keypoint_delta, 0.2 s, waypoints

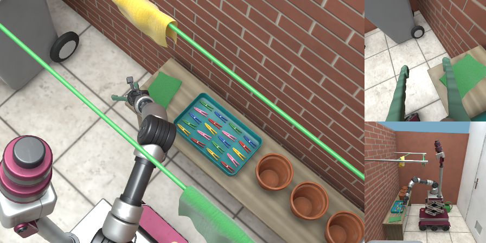R -206 1997 905, -33 78 52, 84 -1 55, 95. Camera 2602, 2 93 36, 100 -2 0

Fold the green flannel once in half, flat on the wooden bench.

done
